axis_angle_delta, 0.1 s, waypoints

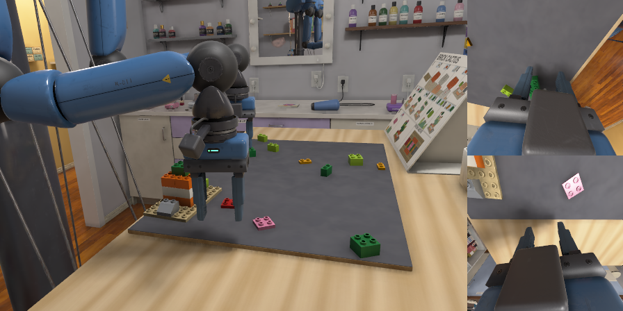R 370 -157 67, 0 -1 -100, 100 5 0, 49. L 329 269 62, 0 0 -100, -100 -8 0, 49. Base. Camera 497 -671 321, -18 94 -29, 98 18 -5

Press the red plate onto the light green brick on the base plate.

right position: -1.0 11.3 -1.1; rotation: 0.17 -0.08 -0.98 3.8
left position: 0.9 7.9 -0.9; rotation: 0.03 0.03 1.00 14.9
base: 0.0 0.0 0.0
